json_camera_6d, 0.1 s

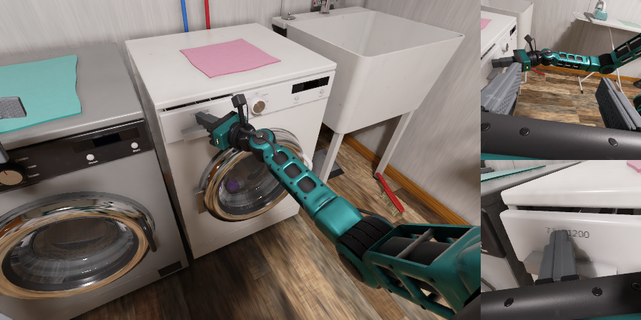R -106 -113 685, -76 -39 52, 64 -56 53, 0. L -298 -41 317, 92 -15 37, 38 62 -69, 94. Camera 1175, 0 -74 -67
{"right": {"position": [-0.106, -0.113, 0.685], "rotation": [-0.089, -0.732, -0.676, 0.639, -0.562, 0.525], "gripper": 0.000}, "left": {"position": [-0.298, -0.041, 0.317], "rotation": [0.122, -0.771, -0.625, 0.379, 0.619, -0.688], "gripper": 0.094}}

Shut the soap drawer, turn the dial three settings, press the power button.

{"right": {"position": [-0.108, -0.116, 0.688], "rotation": [-0.089, -0.733, -0.674, 0.641, -0.560, 0.525], "gripper": 0.000}, "left": {"position": [-0.298, -0.041, 0.317], "rotation": [0.122, -0.771, -0.625, 0.379, 0.619, -0.688], "gripper": 0.094}}
